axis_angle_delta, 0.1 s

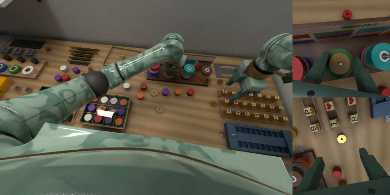R 405 -312 143, -1 1 -100, -100 -1 1, 65. L 552 -70 103, 47 -17 -87, -34 -94 1, 47. Base. Camera 121 8 569, 43 6 -90, 14 -99 0

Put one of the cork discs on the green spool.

right position: 0.0 0.0 0.0
left position: 0.0 0.1 0.3; rotation: 0.27 0.90 -0.34 0.1; gripper: 4.7
